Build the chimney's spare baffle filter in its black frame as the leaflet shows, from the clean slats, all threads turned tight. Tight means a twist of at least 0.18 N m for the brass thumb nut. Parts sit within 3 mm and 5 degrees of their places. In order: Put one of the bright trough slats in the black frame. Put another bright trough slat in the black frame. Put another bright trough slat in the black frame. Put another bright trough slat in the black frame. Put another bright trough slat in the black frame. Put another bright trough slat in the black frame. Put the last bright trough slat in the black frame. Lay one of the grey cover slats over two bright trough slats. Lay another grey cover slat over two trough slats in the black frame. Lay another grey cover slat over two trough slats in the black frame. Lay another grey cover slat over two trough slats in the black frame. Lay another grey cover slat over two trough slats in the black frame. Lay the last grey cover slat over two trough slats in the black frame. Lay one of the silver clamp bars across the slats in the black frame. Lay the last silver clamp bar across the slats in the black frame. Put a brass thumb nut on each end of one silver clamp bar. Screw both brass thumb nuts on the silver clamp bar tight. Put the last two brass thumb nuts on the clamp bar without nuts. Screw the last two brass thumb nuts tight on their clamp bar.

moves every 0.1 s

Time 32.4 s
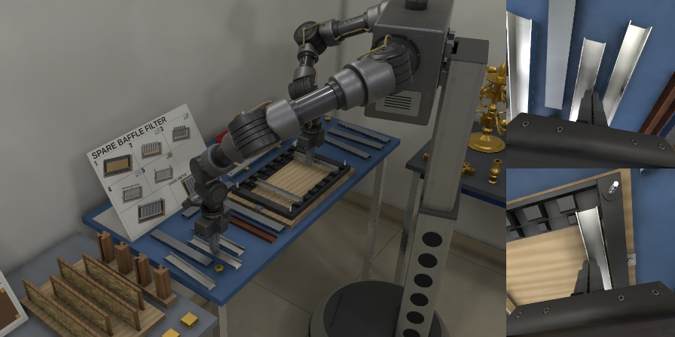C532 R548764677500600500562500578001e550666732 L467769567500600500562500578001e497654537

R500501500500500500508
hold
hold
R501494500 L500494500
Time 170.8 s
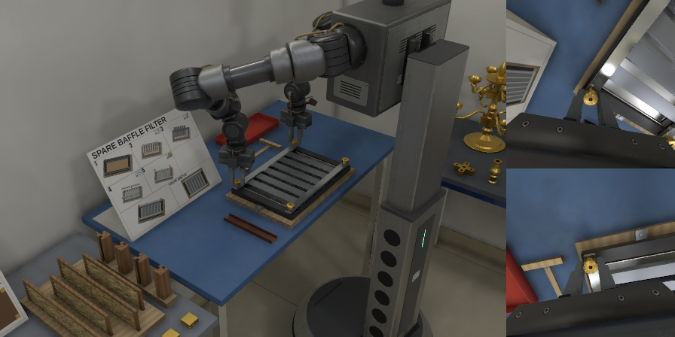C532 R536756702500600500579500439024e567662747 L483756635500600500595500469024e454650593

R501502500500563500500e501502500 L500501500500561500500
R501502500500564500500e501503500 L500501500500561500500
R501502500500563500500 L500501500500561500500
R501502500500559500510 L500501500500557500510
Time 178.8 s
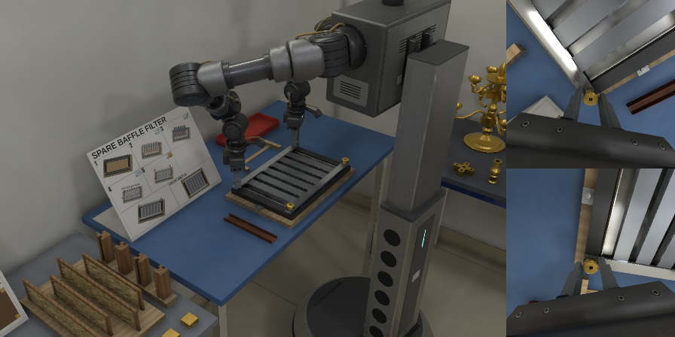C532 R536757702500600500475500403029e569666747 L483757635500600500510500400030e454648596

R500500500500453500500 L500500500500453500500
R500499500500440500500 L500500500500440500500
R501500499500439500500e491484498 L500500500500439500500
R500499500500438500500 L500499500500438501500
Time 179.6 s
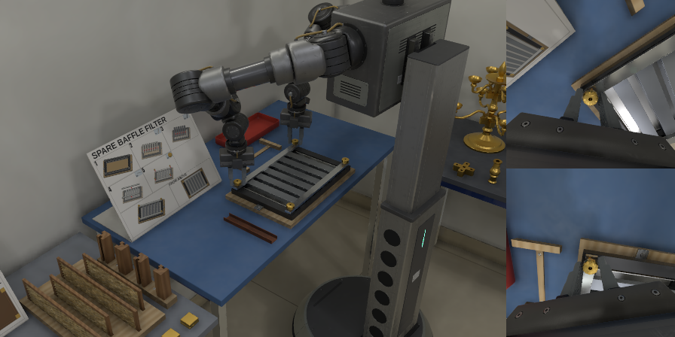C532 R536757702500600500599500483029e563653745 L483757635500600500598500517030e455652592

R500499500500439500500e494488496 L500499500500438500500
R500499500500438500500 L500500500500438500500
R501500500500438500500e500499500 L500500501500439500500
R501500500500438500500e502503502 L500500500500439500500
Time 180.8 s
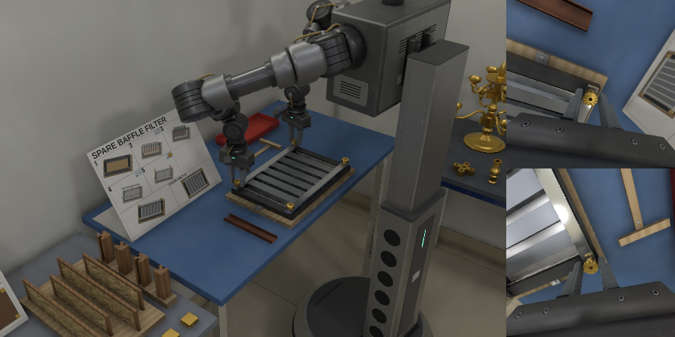C532 R536757702500600500428500569029e561650744 L483756635500600500409500541030e457657588

R500500500500439500500e501501501 L500500500500439500500
R500500500500439500500e500499500 L500500500500439499500
R500500500500439500500e500500500 L500500500500438499500
R500500500500438500500 L501500501500438500500
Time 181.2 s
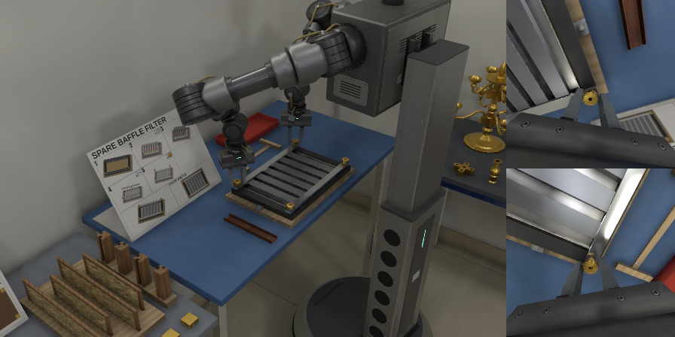C532 R536757702500600500400500493029e561650743 L483757635500600500409500459030e457658587

R501500500500442500471 L501500500500443500470
R500499500500462500500 L501499500500462500500
R500499500500484500500
R500500500
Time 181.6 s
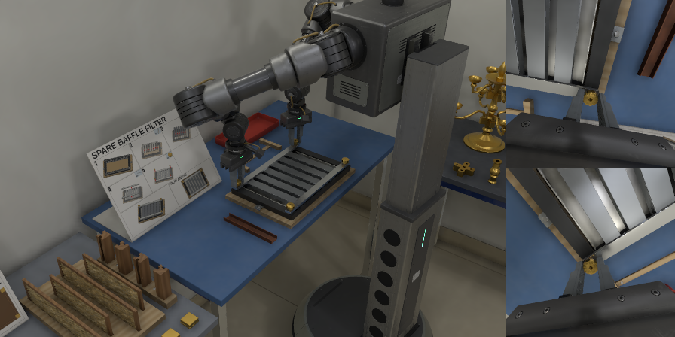C532 R536757702500600500414500450023e559646742 L483757635500600500435500424025e458660586

hold
hold
L500500500500500500500
hold
R501500501
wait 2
R501500501500524500500 L500500500500523500500e498496503
R501500501500547500500 L500500500500547500500
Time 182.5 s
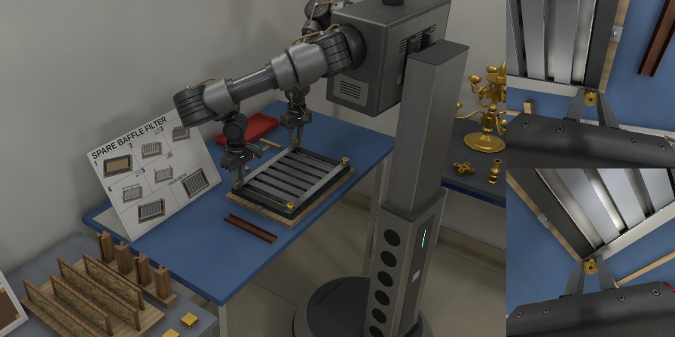C532 R536757702500600500409500459023e559647742 L483757635500600500428500430025e458659586

R501500501500560500500 L500500500500560500500
R501500501500562500500 L500500500500561500500
R501500501500562500500 L500500500500561500500e498495504
R501500501500562500500 L500500500500562500500
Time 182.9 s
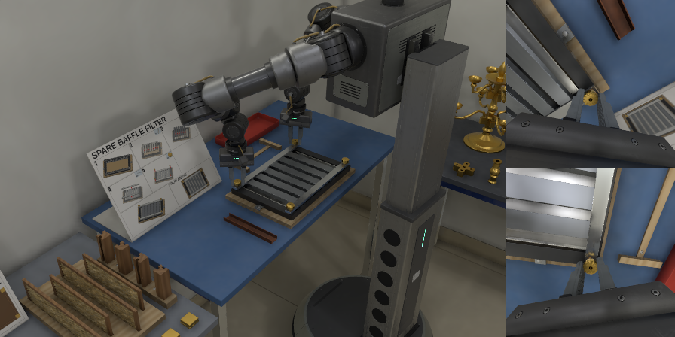C532 R536757702500600500408500539023e563654745 L483757635500600500400500505025e457658587

R501500501500562500500 L500500500500562500500
R501500501500562500500 L500500500500561500500
R501500501500562500500 L500500500500562500500e499496505
R502500501500562500500e507510503 L500500500500562500500
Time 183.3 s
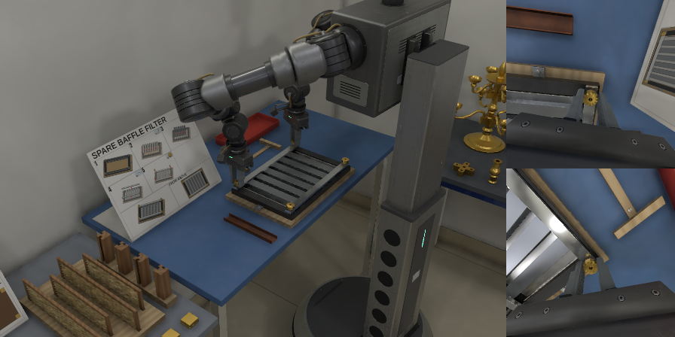C532 R536757702500600500468500595023e567661746 L483757635500600500438500578025e456656589

R502500501500562500500e504505502 L500500500500562500500
R502500501500562500500e501501501 L500500500500562500500
R502500501500562500500e502502502 L500500500500562500500
R502500501500563500500e501500501 L500500500500562500500
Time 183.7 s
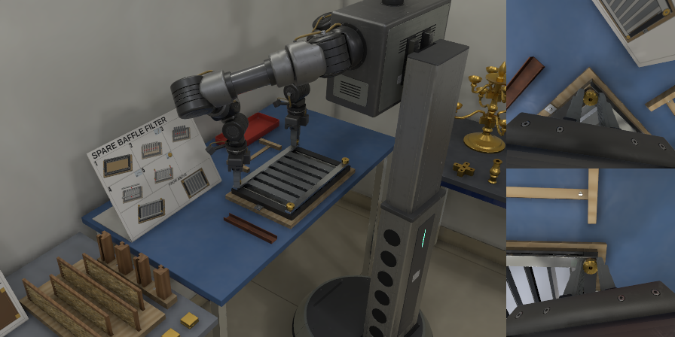C532 R536757702500600500550500587023e567662747 L483757635500600500517500598025e456654590

R501500501500563500500e502501502 L500500500500562500500
R501500501500562500500e501500501 L500500500500562500500
R501500501500561500500e501501501 L500500500500561500500
R501500500500562500500e500498501 L500500500500561500500
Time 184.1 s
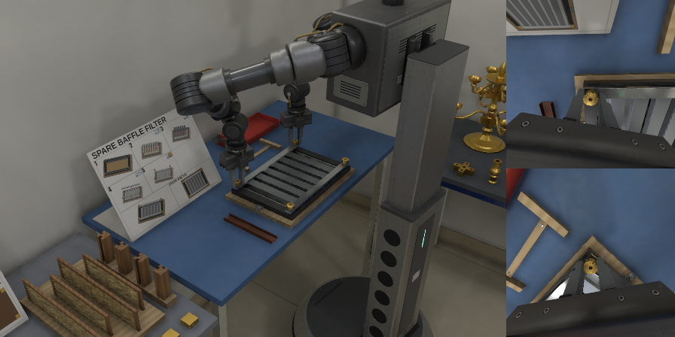C532 R536757702500600500596500530023e568663747 L483757635500600500580500561025e455653592

R501500500500562500500e501501501 L500500500500561500500
R501500500500561500500e500500500 L500500500500561500500
R501500501500561500500e501502500 L500500500500562500500
R501500501500561500500e500498501 L500500500500562500500
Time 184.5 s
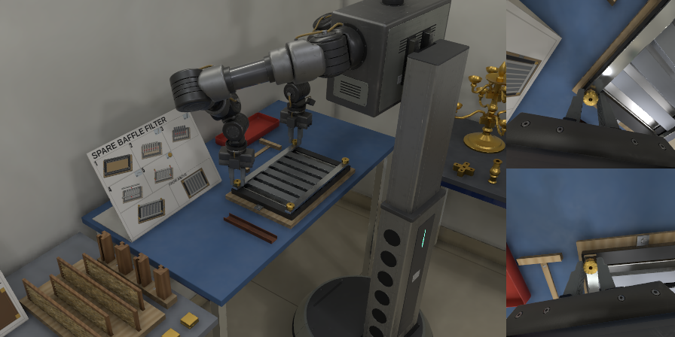C532 R536757702500600500580500440023e568663747 L483757635500600500596500471025e455651594

R501500501500562500500e500500500 L500500500500562500500
R501500501500561500500e499498500 L500500500500561500500
R501500501500561500500 L500500500500561500500
R501500501500557500510e504508500 L500500500500557500510
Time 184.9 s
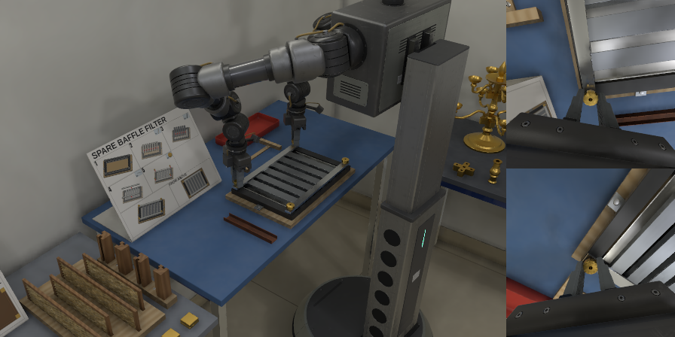C532 R536757702500600500508500400023e568663747 L483757635500600500542500409025e454649595

R501500501500538500506 L500500500500538500505
R501500501500517500500 L500500500500517500500
hold
hold
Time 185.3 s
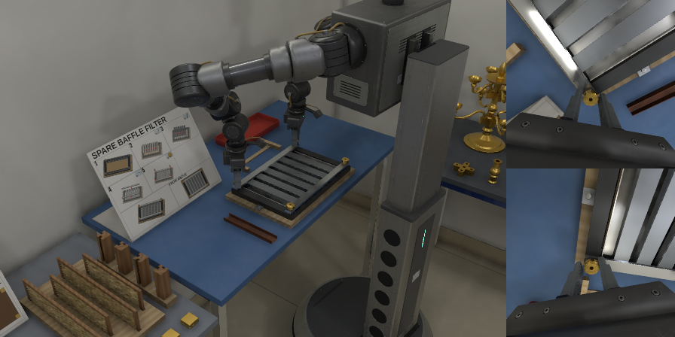C532 R536757702500600500474500404029e569665747 L483757635500600500509500400030e454649596

hold
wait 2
R500500500500477500500 L500499500500476500500
R500500500500453500500 L500499500500453500500e500501498
R500500500500439500500 L500500500500439500500
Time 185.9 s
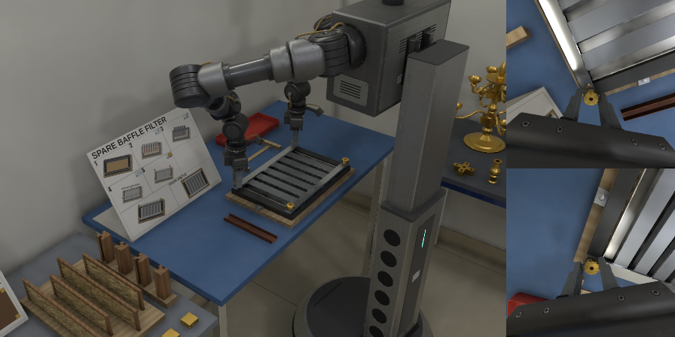C532 R536757702500600500503500400029e568663747 L483757635500600500538500407030e454649595

R500500499500438500500e490483497 L501500500500439500500
R500499500500438500500 L500500500500438500500
R501499500500439500500 L500500500500439500500
R501500500500439500500e491482496 L500500500500438500500
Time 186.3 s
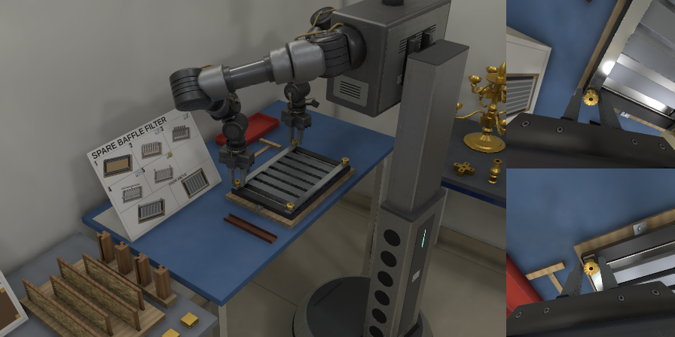C532 R536757702500600500577500436029e565657746 L483757635500600500594500466030e455651593

R500500500500438500500 L501500499500438500500
R500500500500438500500 L500500500500438500500e501503497
R500500499500438500500e495492496 L500500500500438500500
R500499500500439500500 L500500500500439500500
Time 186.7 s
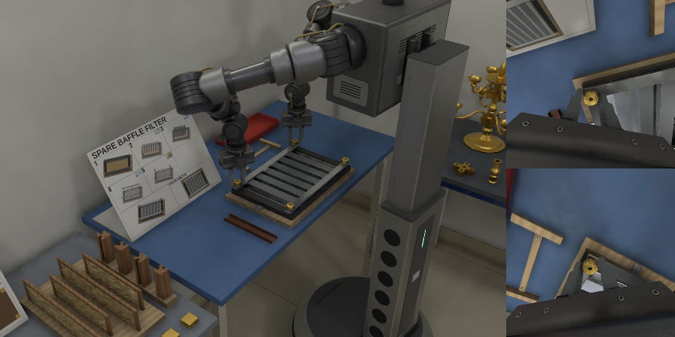C532 R536757702500600500599500516029e561651744 L483757635500600500587500549030e455652592

R501500500500439500500e500500500 L501500500500439500500
R501500501500438500500e501501501 L501500501500438500500
R501500500500438500500e501501501 L501500500500438500500
R500499501500439500500e500500500 L500500500499439500500
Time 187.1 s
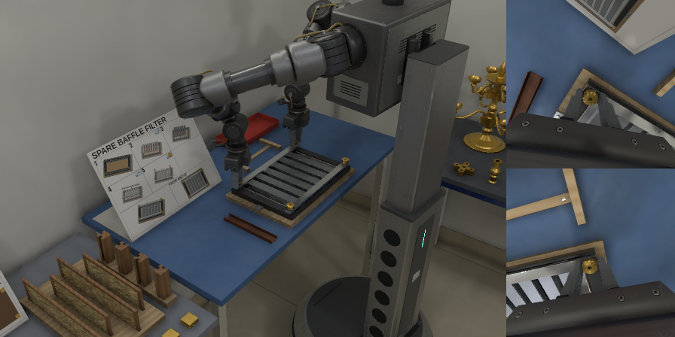C532 R536757702500600500554500584029e561650744 L483757635500600500521500598030e456654590

R500500500500439500500 L499500500500439500500
R500500500500439500500e500501500 L500500500500438500500
R500500500500438500500e502503502 L500499500500438500500
R500500499499438500500e502502502 L501500500499439500500
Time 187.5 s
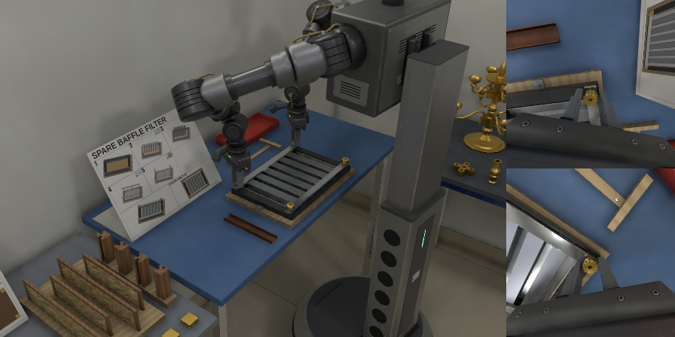C532 R536757702500600500473500596029e561650744 L483757635500600500441500581030e456656588

R500500500499439500500e501501501 L500500501500439500500
R500500500500439500500e500499500 L500500500500438500500
R500500500500438500500e500501500 L500500499500438500500
R500499500500437500500e500500500 L501500499500438500500
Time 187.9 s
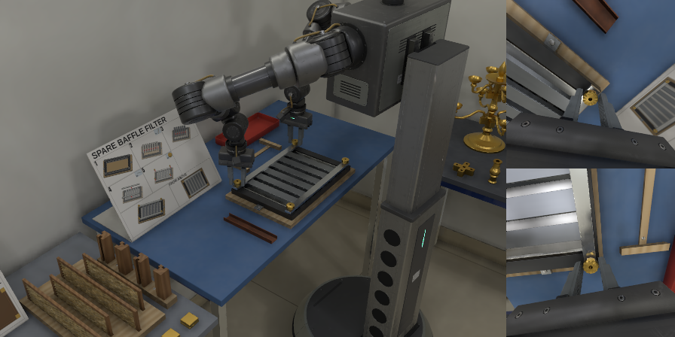C532 R536757702500600500410500544029e561650744 L483757635500600500400500509030e457658587

R501500500500439500500e500500500 L500500500500439500500
R501500500500439500500 L500499501500438500500
R500500500500442500471 L501500501500442500470e501503500
R500499500500461500500 L501500500500462500500
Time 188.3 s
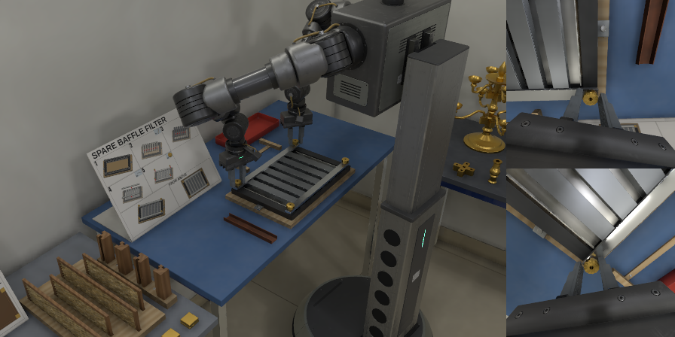C532 R536757702500600500404500472029e560648742 L483757635500600500420500440030e458659586

R500500500499484500500 L500500500500484500500
hold
R501500501500500500500
hold
